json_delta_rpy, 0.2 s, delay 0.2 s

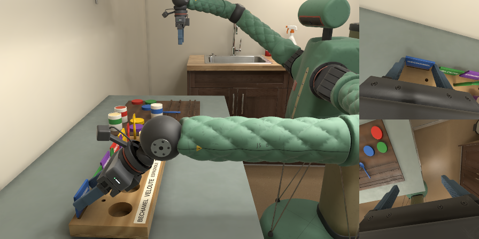R 703 -231 294, 0 0 -100, 0 -100 0, 110. L 832 842 74, 79 0 -62, 0 -100 0, 69. Base. Camera 596 1368 429, 7 -94 -34, -100 -7 -1

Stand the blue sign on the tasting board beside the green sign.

{"left": {"position": {"x": -0.2, "y": -0.5, "z": 0.3}, "grip": 0.54}}
